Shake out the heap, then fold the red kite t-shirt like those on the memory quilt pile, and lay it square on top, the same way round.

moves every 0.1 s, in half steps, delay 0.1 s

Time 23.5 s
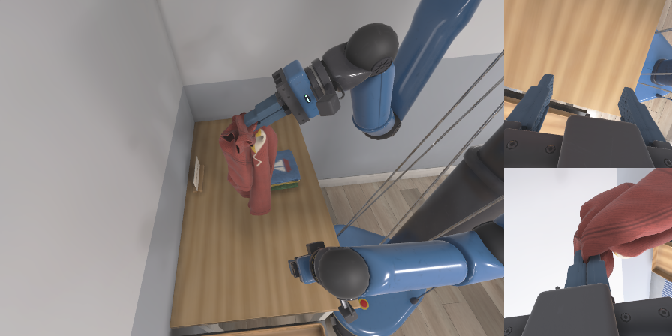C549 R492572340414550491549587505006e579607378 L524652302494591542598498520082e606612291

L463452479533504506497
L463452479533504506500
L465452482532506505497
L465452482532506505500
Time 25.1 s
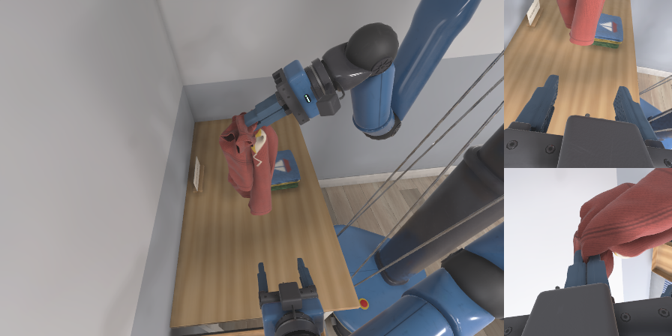C549 R492572340414550491549587505006e579607378 L506628291492550586600500510070e582605276

hold
hold
hold
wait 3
R502508498500484500500
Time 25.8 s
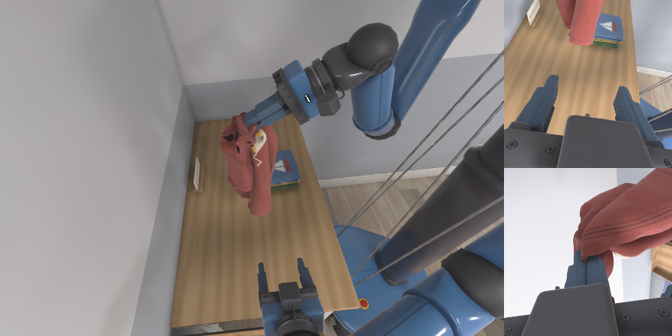C549 R492572340414550491549587505006e579607378 L506628291492550586600500510070e582605276

R503518496500468500500
R504522499500464500500
R504520499498464500500
R505520497498464500500
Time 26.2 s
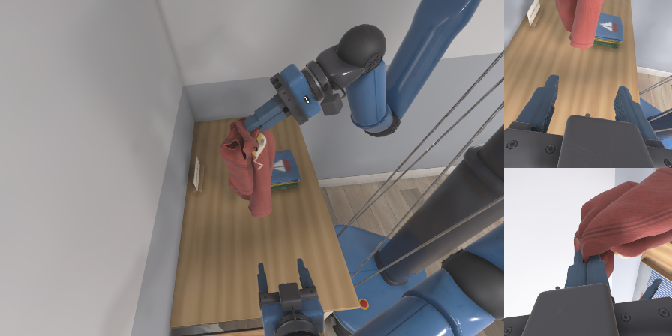C549 R493576339417550475548587514006e582609384 L506628291492550586600500510070e582605276

R507522497500464500500
R507522497500464502500
R507522497500464500500
R507520497500464500500
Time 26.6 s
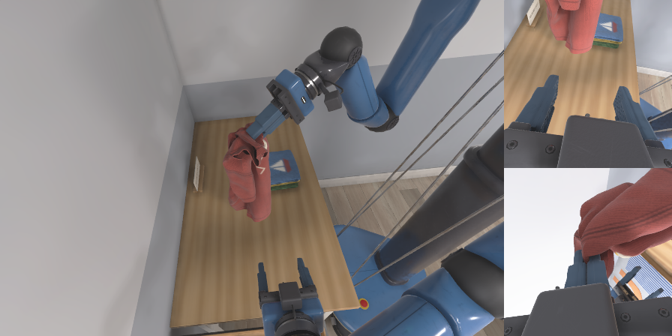C549 R494581339427550453542587526006e585610391 L506628291492550586600500510070e582605276

R509520497500464500500
R509520497500462500500
R509522497500462500500
R508522499500464500500
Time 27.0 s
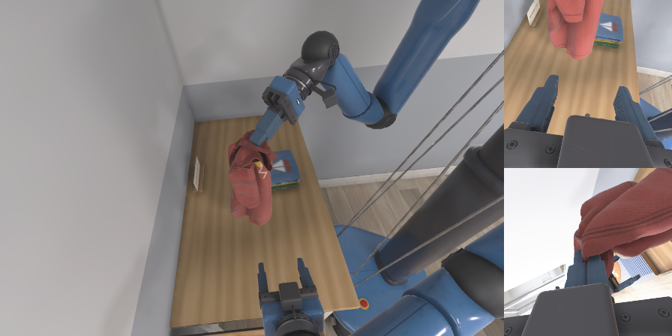C549 R496585338442550435533587537006e585611394 L506628291492550586600500510070e582605276

R508520499500464500500
R508520499500464500500
R510520500500464500500
R510522502502464500500
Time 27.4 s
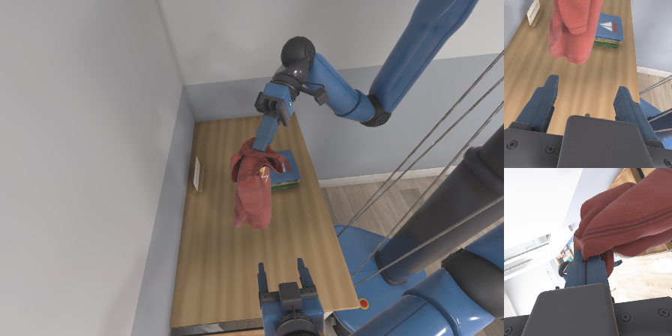C549 R497590338462549422522587544005e582610396 L506628291492550586600500510070e582605276

R510520502502464500500
R510520502500462500500
R510520502500466500500
R506512501500480500500
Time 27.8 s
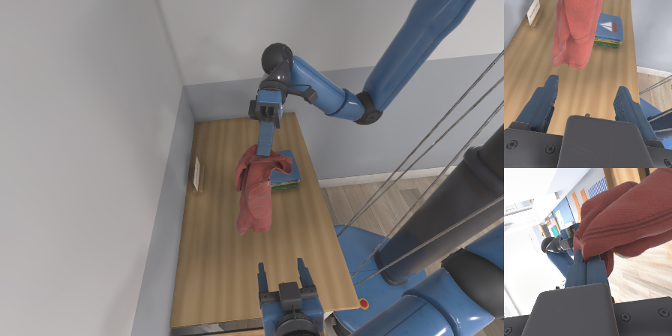C549 R500595338485550414509587549005e575608397 L506628291492550586600500510070e582605276

hold
hold
hold
hold
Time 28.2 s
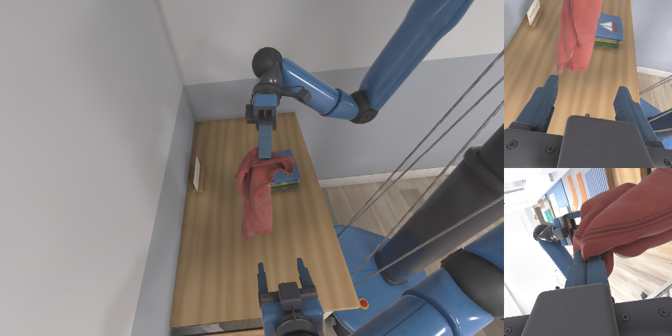C549 R500596338493550413504587549005e573607397 L506628291492550586600500510070e582605276

hold
R500500502500498500500
hold
hold
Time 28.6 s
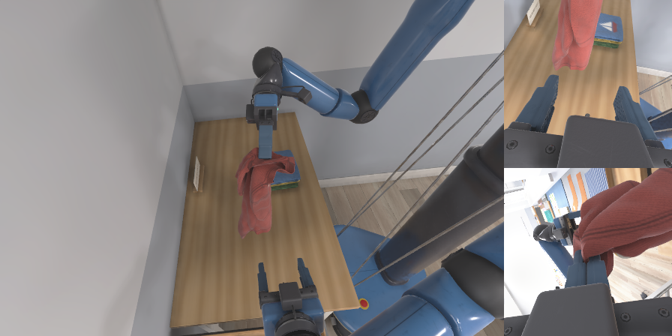C549 R500596338494550413504587550005e573607397 L506628291492550586600500510070e582605276

hold
hold
hold
hold
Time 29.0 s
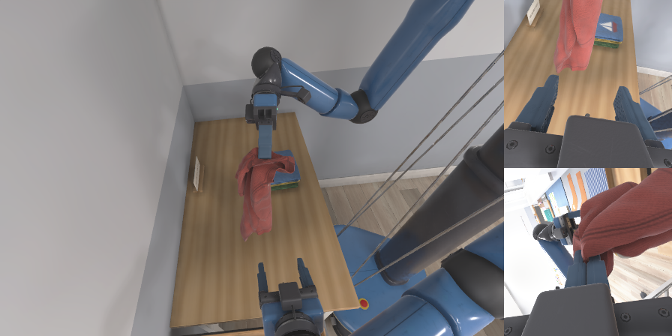C549 R500596339494550413504587550005e573607397 L506628291492550586600500510070e582605276

hold
hold
L488480524502500500495
L475460548504500499490
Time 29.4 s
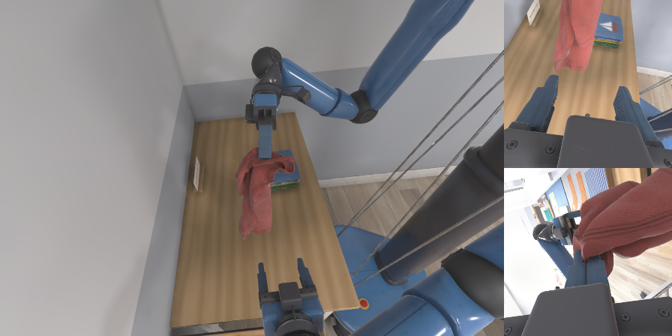C549 R500596339494550413504587550005e573607397 L506628291492550586600500510070e582605276

L472454556506500501500
L472454556506500501485
L470454556506500501500
L472452554508500501495
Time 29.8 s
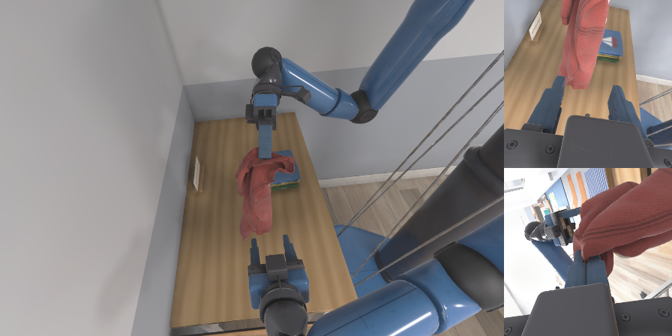C549 R500596339494550413504587550005e573607397 L500619303492547588600500510055e579604279

L472454554508500501500
L473456550506500501500
L484472532
L496490510502500500500
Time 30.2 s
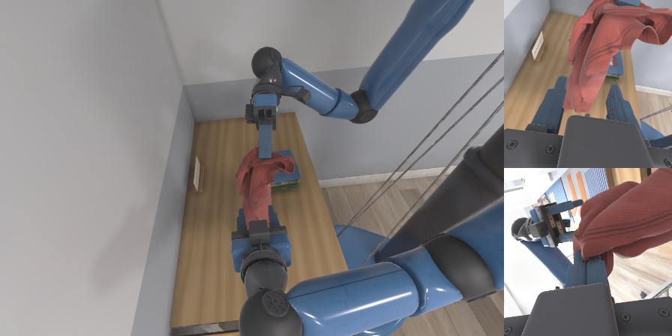C549 R500596339494550413504587550005e573607397 L494609314492543590600500509050e574602282

hold
L500500498
hold
hold
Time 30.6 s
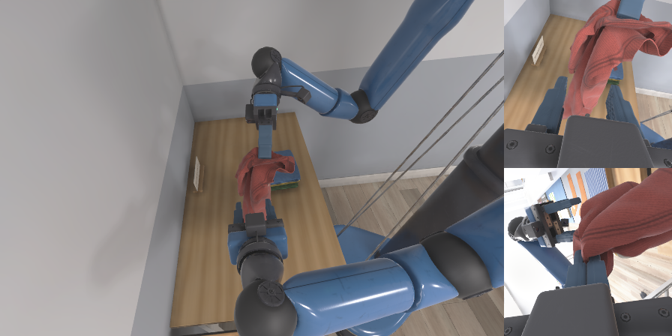C549 R500596339494550413504587550005e573607397 L493608316492542590600500509050e573602282

hold
L500498510500500510497
L501498520503500519493
L500500524502500523500
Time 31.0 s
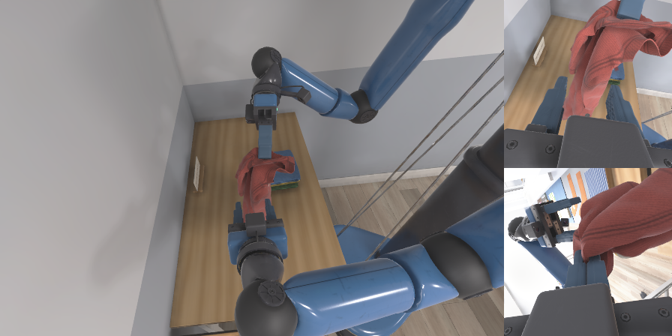C549 R500596339494550413504587550005e573607397 L493608316490542590600503509050e574602283

L500500524502500525490
L498500524502500523500
L498500524502500521500
L498502524502500514500
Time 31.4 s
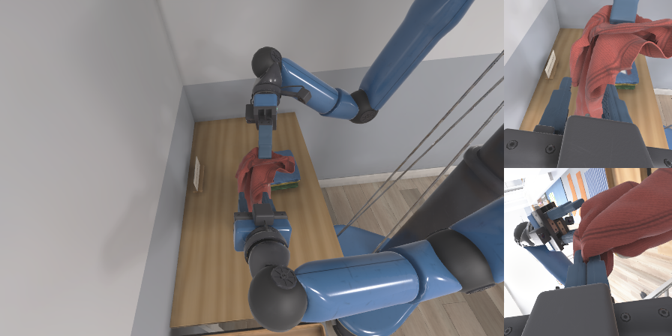C549 R500596339494550413504587550005e573607397 L493608322483538591598520509040e578604285

L496504524
L496506524
L496508524
L496512524
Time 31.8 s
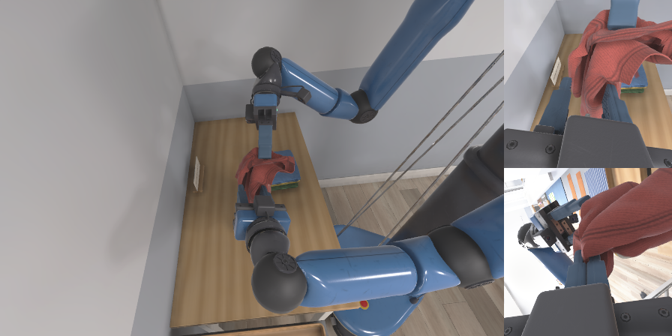C549 R500596339494550413504587550005e573607397 L492608327481536591596526509040e580605287

L496512522
L498506514
hold
hold
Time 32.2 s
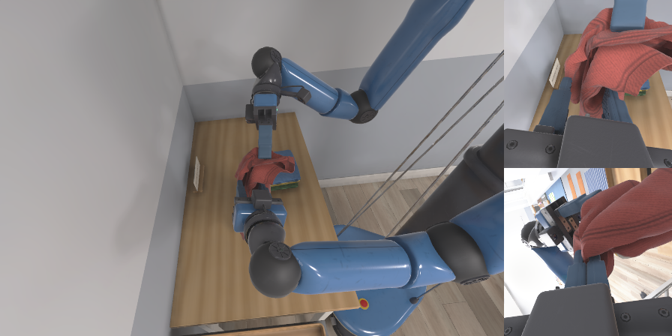C549 R500596339494550413504587550005e573607397 L491611332481536591596526509040e579605288

hold
hold
hold
hold
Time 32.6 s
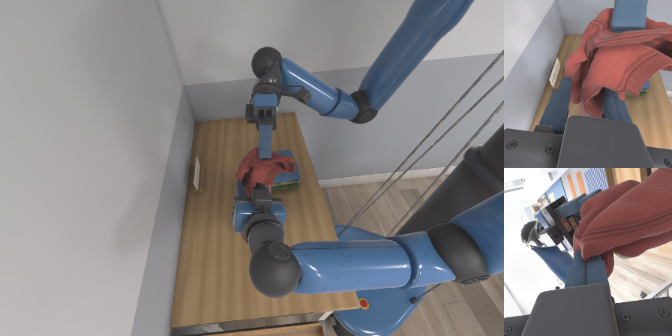C549 R500596339494550413504587550005e573607397 L491611331481536591596526510040e579605288

hold
hold
hold
L500500502500500500490
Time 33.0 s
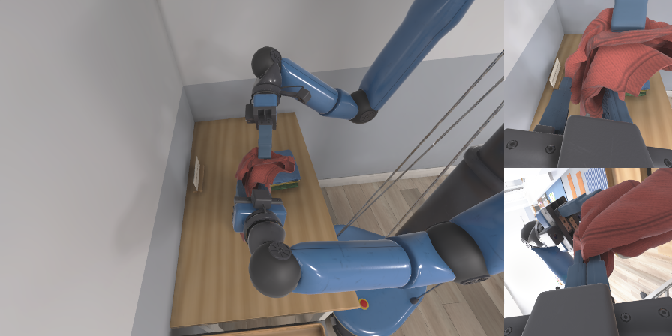C549 R500596339494550413504587550005e573607397 L491611331481536591596526510040e579605288

L499500506500500500490
L499502506500500500490
L501502506
L501500506500500500490
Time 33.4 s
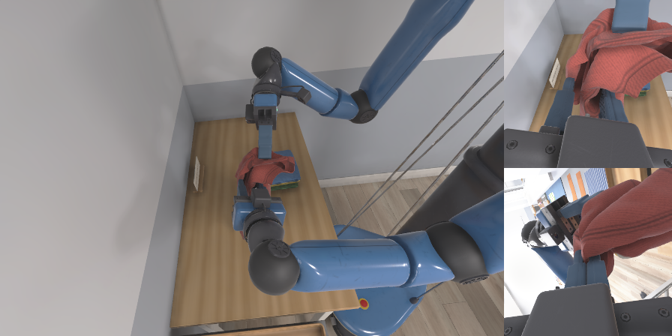C549 R500596339494550413504587550005e573607397 L490611332481536591596526510030e579605289

L499500504500500500490
L500500502500500500490
L500500500500500500495
L500500500500500500495
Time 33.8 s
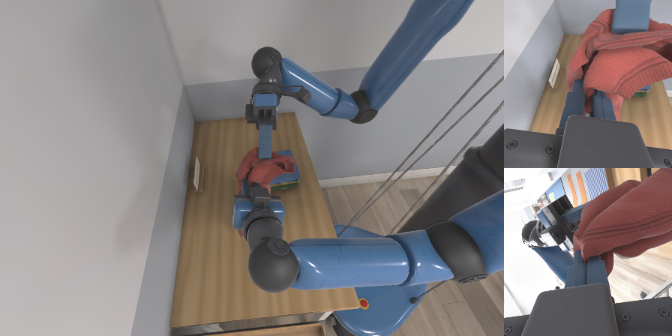C549 R500596339494550413504587550005e573607397 L490611333481536591596526510013e579605289

hold
hold
hold
hold
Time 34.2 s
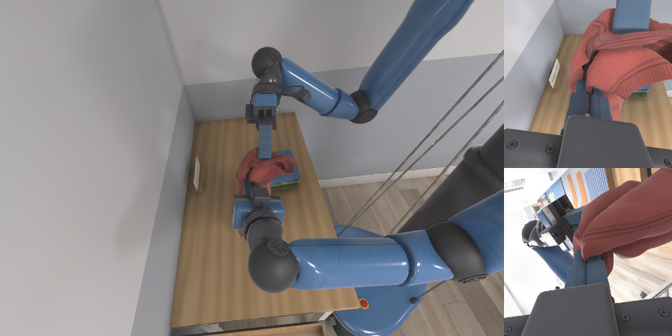C549 R500596339494550413504587550005e573607397 L490611333481536591596526510007e579605289

hold
L502500500500500500495
hold
hold
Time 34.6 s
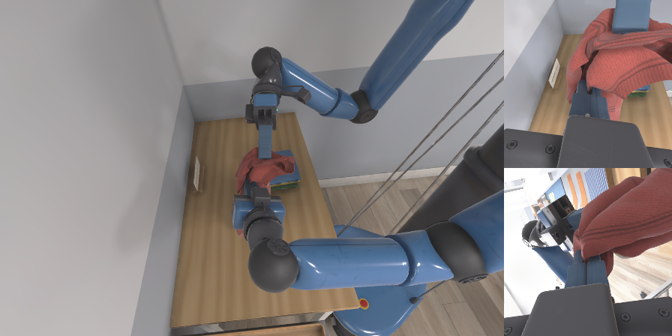C549 R500596339494550413504587550005e573607397 L490611333481536591596526510003e579605289

L500498500
hold
hold
hold
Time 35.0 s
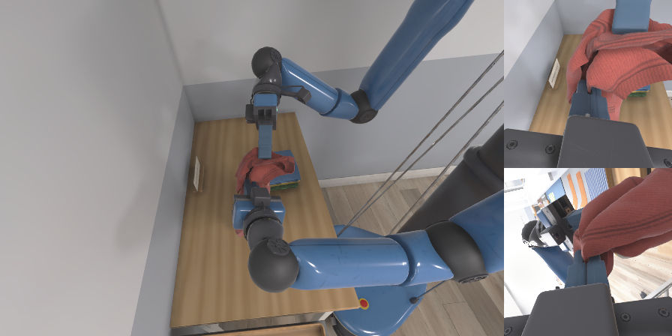C549 R500596339494550413504587550005e573607397 L490611333481536591596526509003e579605289

hold
hold
hold
hold
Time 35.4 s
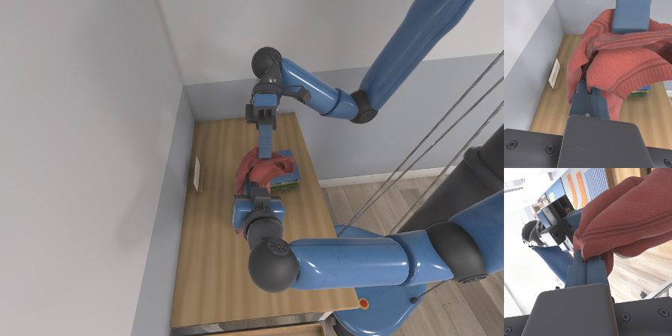C549 R500596339494550413504587550005e573607397 L490611333481536591596526510003e579605289

hold
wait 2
R502480500500500500510 L502486500
R502462500500500500515 L502474500
R500458500 L500470500
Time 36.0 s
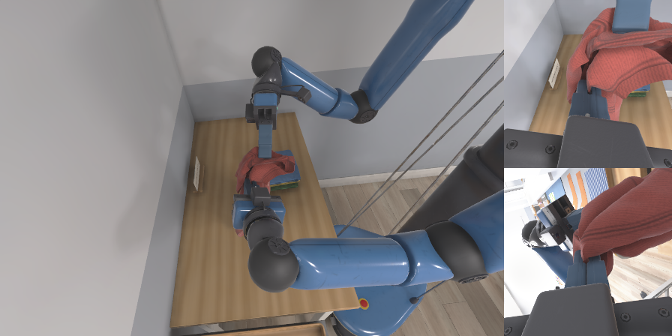C549 R500595339494550413505587550005e572607397 L490610333481536591596526510003e579605289

R500462498500500502525 L500470500
R500468498 L500470500
R500474500500500500523 L500470500
R500480500 L500472500
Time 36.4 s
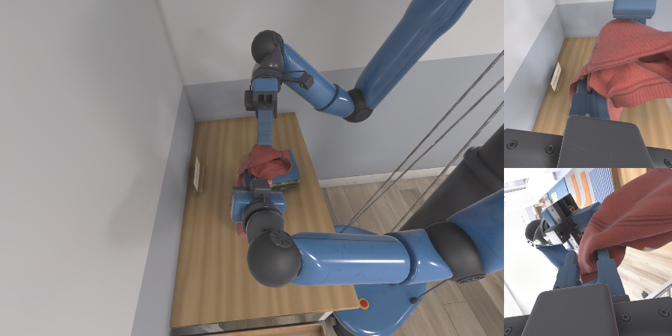C549 R500587338493550414504587550031e568605396 L490604333481536591596526510003e578604289

R501488504500500500505 L502472500
R503494519 L502472498
R505500539500500500505 L503472494
R507502564 L504472490
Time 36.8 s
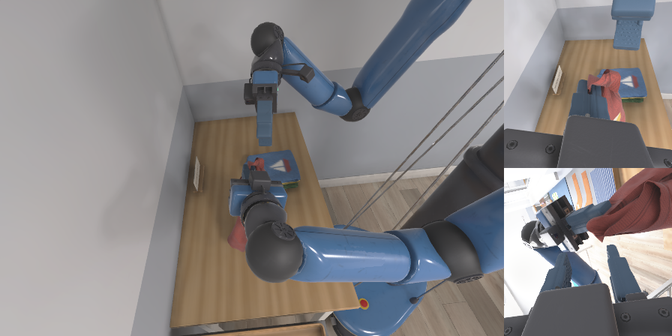C549 R500584340493550414504587550045e566605397 L490598333481536591596526510003e576604288

R509502579500500500505 L504472487
R507504574 L505474485
R505506562500498502500 L504476487
R503508543502494513500 L506478489
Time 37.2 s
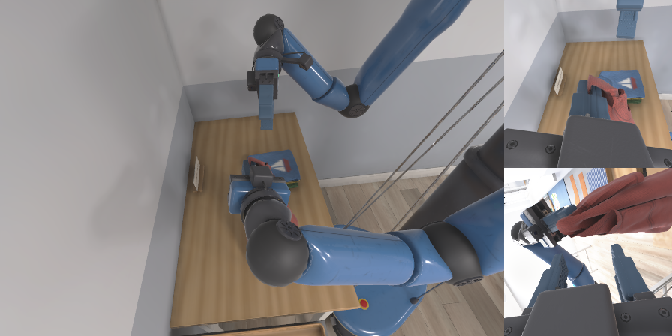C549 R502584355493550414504587550055e568605402 L491592330481536591596526510003e575603287

R499508528502488523500 L506480491
R499508520503486527500 L503482494493496505500
R499510518503486527503 L501484496484492511500
R501512518503488527500 L500486498479490515500
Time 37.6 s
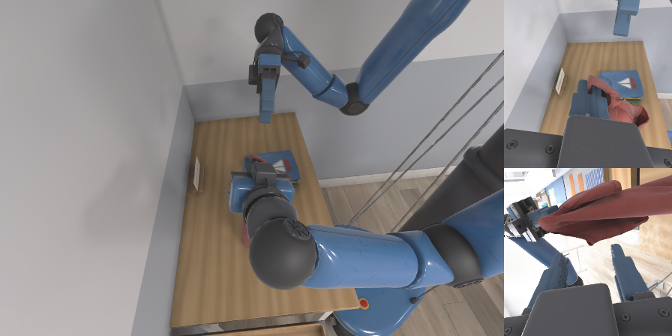C549 R502586363492550414488586550055e569606405 L492588328479538590596528510003e574602286

R501514520501488527504 L500488498479490515500
R501516518501486529500 L500488498479490515500
R501518516503486529505 L500486498479490515500
R500520514503488527500 L500486498480490513500
